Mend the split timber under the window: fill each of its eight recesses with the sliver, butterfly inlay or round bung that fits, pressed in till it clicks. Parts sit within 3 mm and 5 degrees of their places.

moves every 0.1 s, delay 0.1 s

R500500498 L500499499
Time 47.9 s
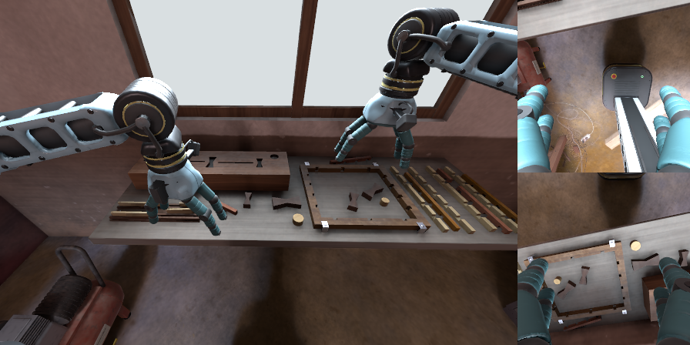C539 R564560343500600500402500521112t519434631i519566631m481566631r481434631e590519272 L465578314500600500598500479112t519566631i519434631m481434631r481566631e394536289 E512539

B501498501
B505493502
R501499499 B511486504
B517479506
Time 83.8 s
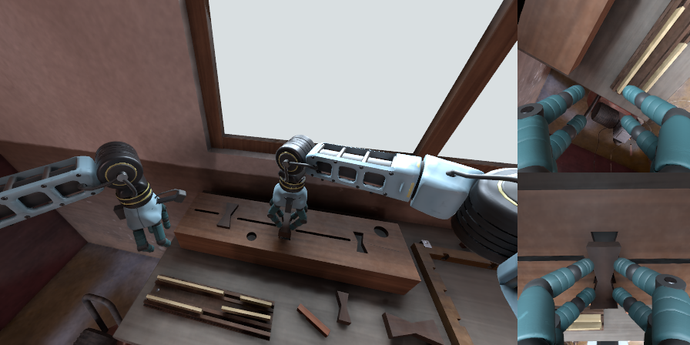C539 R521611338500600500598500479019t518483630i519518631m481517631r481483631e578546287 L438606322500600500534500406039t519527631i519472631m481473631r481528631e380553272 E512539

R502499498
hold
hold
hold
hold
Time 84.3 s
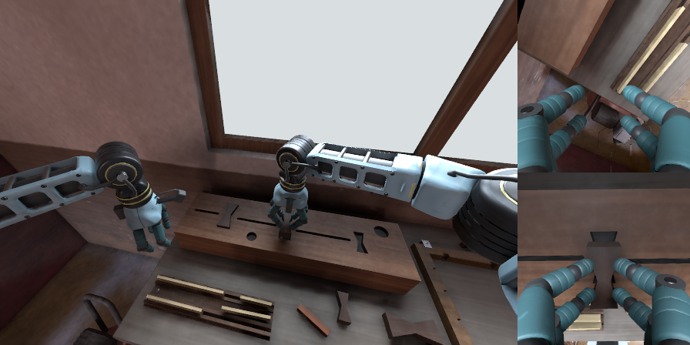C539 R521611338500600500598500479019t518483630i519518631m481517631r481483631e578546287 L438606322500600500534500406039t519527631i519472631m481473631r481528631e380553272 E512539

R502505502500500499500
R503510505499499499500
R503513505
R502512503
R501511501
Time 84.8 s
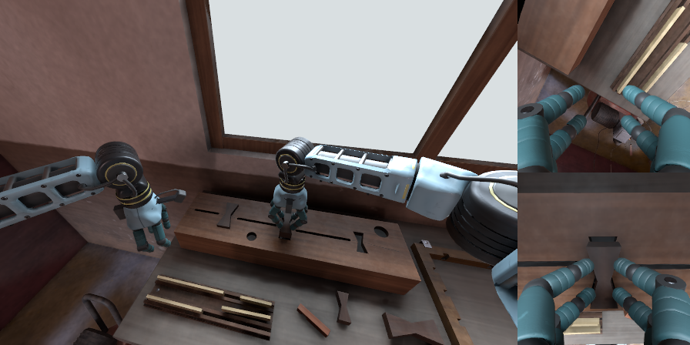C539 R521614339501600499598499479019t518483630i519518631m481517631r481483631e576547288 L438606322500600500534500406039t519527631i519472631m481473631r481528631e380553272 E512539

R501510499
hold
hold
hold
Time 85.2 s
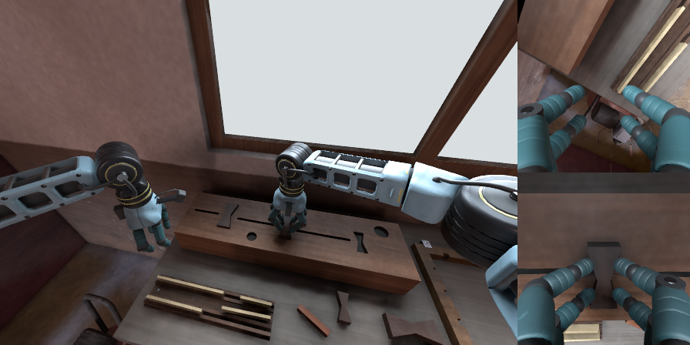C539 R522618340501600499598499480019t518483630i519518631m481517631r481483631e576549288 L438606322500600500534500406039t519527631i519472631m481473631r481528631e380553272 E512539

hold
R501502499t500516494i500473487m500474488r500525488
R501504499t500525487i500461475m500462476r500537476
R501506499t500526486i500460473m500461474r500539474
R501506499
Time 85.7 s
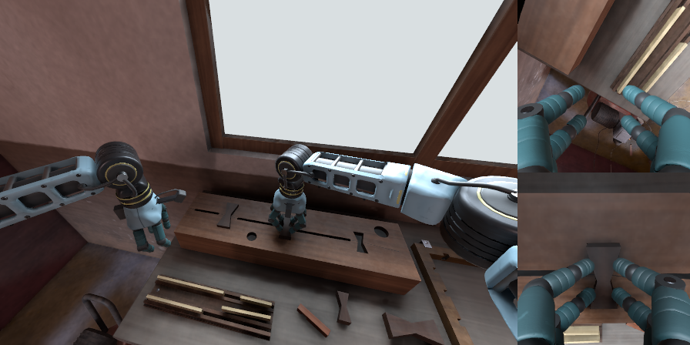C539 R522619340501600499598499479018t518483630i519517631m481516631r481483630e576549288 L438606322500600500534500406039t519527631i519472631m481473631r481528631e380553272 E512539

R501508498
R501509498t501525487
R501512499
R501515499
